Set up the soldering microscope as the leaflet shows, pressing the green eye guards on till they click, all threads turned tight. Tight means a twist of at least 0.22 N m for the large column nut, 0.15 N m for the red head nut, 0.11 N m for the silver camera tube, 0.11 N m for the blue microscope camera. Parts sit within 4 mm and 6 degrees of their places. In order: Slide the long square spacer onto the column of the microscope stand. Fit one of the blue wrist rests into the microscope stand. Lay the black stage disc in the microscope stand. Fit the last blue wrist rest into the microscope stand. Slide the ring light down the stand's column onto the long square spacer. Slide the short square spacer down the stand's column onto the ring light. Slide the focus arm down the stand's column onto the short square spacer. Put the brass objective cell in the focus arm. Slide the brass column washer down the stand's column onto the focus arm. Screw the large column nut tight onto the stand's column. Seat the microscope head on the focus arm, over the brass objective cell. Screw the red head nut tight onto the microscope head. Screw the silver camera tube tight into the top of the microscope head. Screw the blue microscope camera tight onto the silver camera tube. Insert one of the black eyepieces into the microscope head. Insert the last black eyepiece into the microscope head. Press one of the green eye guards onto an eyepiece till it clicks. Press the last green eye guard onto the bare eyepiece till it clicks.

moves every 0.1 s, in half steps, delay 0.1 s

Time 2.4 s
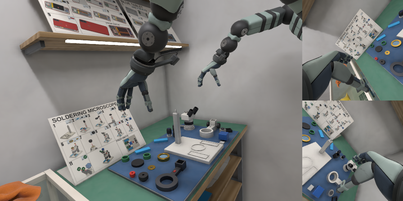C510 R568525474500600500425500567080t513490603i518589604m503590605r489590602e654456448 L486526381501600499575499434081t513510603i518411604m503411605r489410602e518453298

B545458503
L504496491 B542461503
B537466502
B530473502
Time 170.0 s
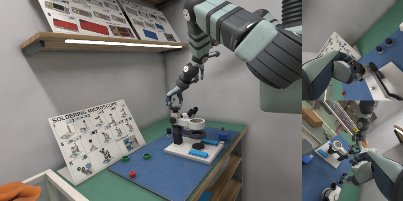C510 R567518494500600500428500431042t513512604i520567605m506567605r492534555e644450477 L525548458501600500585500447029t513481604i520439605m505439605r492466552e543454394

L501498498500548500500r500500498
L501500496500576500500r500500498
L501500496500596500500
L503500495500606500500r500500498
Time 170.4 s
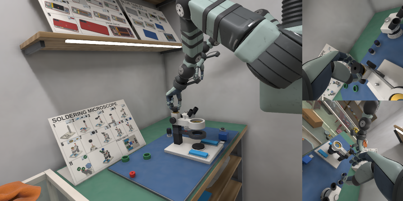C510 R567518494500600500428500431042t513512604i520567605m506567605r492534555e644450477 L525548458501600500550499413029t513481604i520439605m505439605r492466550e532452384

L503500495500608500500
L503500497499608498500
L503500497499608498500r500499499
L503498495502608499500
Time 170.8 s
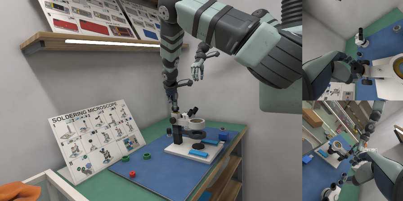C510 R567518494500600500428500431042t513512604i520567605m506567605r492534555e645450477 L525549458501600499463500407029t512481604i520439605m505439605r492466548e521458377

L503498495502608499500
L503500495500608500500
L503500495500608500500t503484496r500499499
L503498495500608500500
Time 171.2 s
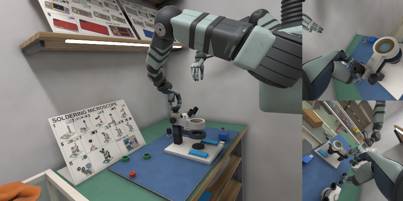C510 R567518494500600500428500431042t513512604i520567605m506567605r492534555e645450477 L525549458501600500408500462029t512481604i520439605m505439605r492465547e519469386

L502498493498600501500
L502500493498564501500
L502498493500524500500
L502498491500504500500
